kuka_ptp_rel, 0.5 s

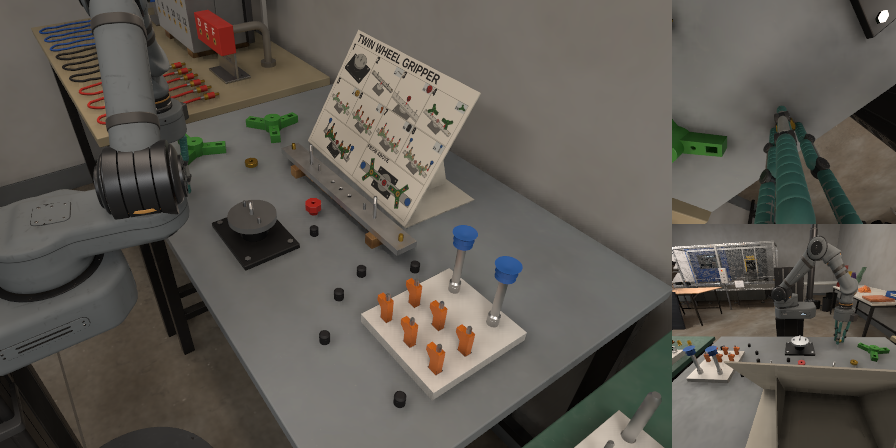R joints 13 -84 36 108 -11 41 60, 334 307 865, 1 0 -100, 1 -100 0, 31. Torso joints 742. Base. Camera 106 -686 1523, 43 65 -63, 83 -56 0

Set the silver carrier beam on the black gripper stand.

PTP_REL {A1 -0.29, A2 0.39, A3 0.33, A4 -0.33, A5 0.24, A6 0.21, A7 -0.40}
GRIP(18.0)
